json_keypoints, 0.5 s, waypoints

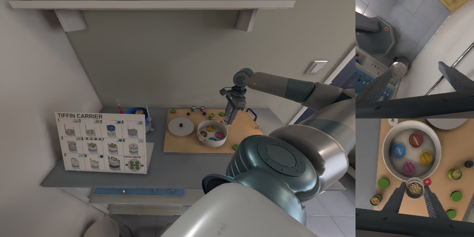R 277 -648 987, -1 0 -100, 74 -67 0, 49. L 197 553 1194, 0 0 -100, 0 100 0, 128. Base. Head -45 41. Camera 110 -60 1463, 53 -53 -66, -70 -71 0
{"right": {"points": [277.7, -647.6, 1106.6, 251.4, -624.8, 986.7, 302.6, -670.9, 986.5]}, "left": {"points": [197.6, 553.2, 1314.0, 197.4, 627.2, 1194.0, 197.5, 479.2, 1194.0]}, "base": [0.0, 0.0, 0.000], "head": [-0.778, 0.722]}

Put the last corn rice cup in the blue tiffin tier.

{"right": {"points": [479.0, -578.7, 1148.1, 454.2, -557.0, 1028.1, 503.3, -601.1, 1028.1]}, "left": {"points": [198.5, 553.3, 1313.7, 198.4, 627.3, 1193.7, 198.5, 479.3, 1193.8]}, "base": [-0.1, -0.2, 0.000]}
